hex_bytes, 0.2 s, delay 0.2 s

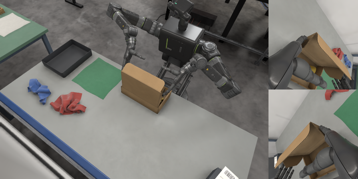R 38 797 778, 62 26 -74, -72 58 -39, 96, tips 20 -13 123, 27 144 96, 5 155 100, -18 145 97, -38 124 85. L 187 795 678, -92 26 28, 9 -58 81, 96, tips 20 13 123, 27 -143 97, 4 -151 105, -17 -141 102, -39 -126 82. Base. Camera 1883, 2 80 59, 100 -3 0

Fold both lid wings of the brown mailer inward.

8008008008008008000008008008008008008007DB7EC81280580F7F880080080080080080080080080000080080080080080080080A7E27D37FB7CB7BB800800800800800800
